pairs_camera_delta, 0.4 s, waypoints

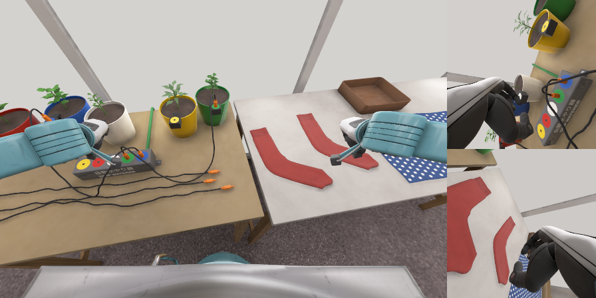R 372 -8 492, 49 51 71, 3 -82 57, 10, tips 18 29 106, 18 65 107, 6 43 74. L -370 -5 495, -49 48 73, 6 85 -52, 10, tips 17 -29 106, 17 -65 108, 6 -43 74. Base. Head 0 54. Camera 592, 0 -59 -81

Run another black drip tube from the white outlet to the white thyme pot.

R: position x=+31 y=+14 z=-1 rotation rx=-1.5 ry=+7.1 rz=-8.4 grip=+1 thumb thumb_x=+0 thumb_y=+0 thumb_z=+0 index index_x=+0 index_y=+0 index_z=+0 middle middle_x=+0 middle_y=+0 middle_z=+0 | L: position x=-38 y=+8 z=-1 rotation rx=-4.8 ry=-5.4 rz=+10.5 grip=+1 thumb thumb_x=+0 thumb_y=+0 thumb_z=+0 index index_x=+0 index_y=-1 index_z=+0 | base forward=+0 left=+0 turn_left=+0.0
